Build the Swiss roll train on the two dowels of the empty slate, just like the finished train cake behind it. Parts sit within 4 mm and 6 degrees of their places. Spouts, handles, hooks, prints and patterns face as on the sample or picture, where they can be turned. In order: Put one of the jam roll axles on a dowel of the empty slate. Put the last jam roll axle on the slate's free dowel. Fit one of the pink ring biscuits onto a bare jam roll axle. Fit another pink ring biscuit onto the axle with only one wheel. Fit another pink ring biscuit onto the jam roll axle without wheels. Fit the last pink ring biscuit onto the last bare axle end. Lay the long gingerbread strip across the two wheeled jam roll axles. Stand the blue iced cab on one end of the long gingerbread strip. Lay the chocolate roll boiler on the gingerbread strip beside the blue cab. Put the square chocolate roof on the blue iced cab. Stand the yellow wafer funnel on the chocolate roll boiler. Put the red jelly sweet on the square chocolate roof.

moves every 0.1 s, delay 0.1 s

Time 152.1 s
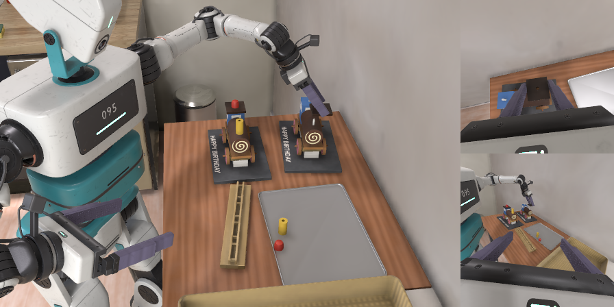C537 R461653405562535570576496435128e375689375 L564687560556583500502499400058e475648615

L494494543
L495499539500501500500e475511510
L495504534e478512508
L497509521
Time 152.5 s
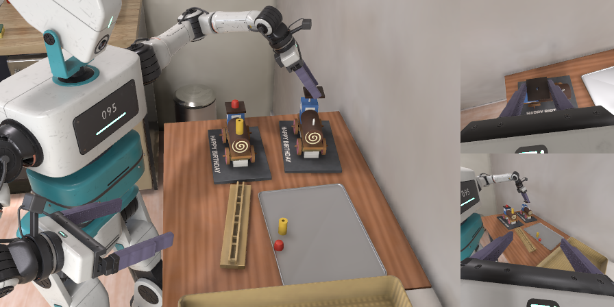C537 R461653405563535570576496435128e375689375 L561685577556583500500500400058e464653620

L499511509
L500508502501500500500
hold
L500501500
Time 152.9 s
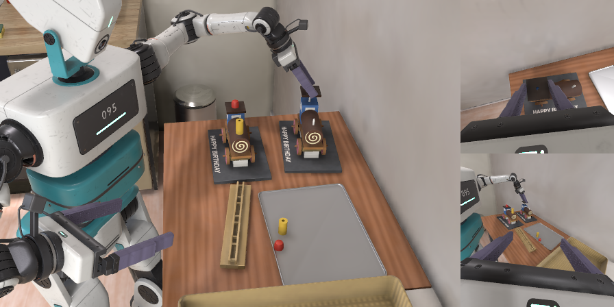C537 R461653405563535570575496435128e375688375 L560689581556583500500500400058e462653621

hold
hold
hold
L499502499
L499505498
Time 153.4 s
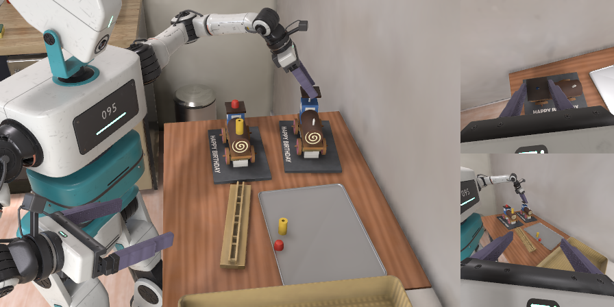C537 R461653405563535570575496435128e375688375 L560689581556583500500500400058e462653621

L499507499
L500507500
L500507500
L500507500
